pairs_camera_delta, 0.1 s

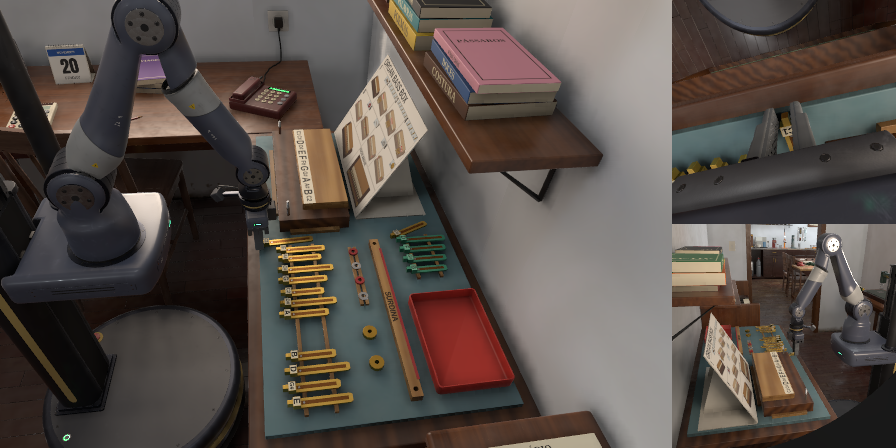R -188 42 1122, -5 73 68, -20 -67 71, 17. Base. Camera 830, 4 -73 -68

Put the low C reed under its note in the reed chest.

position x=+0 y=+0 z=+0 grip=-17 | base forward=+0 left=+0 turn_left=+0.0
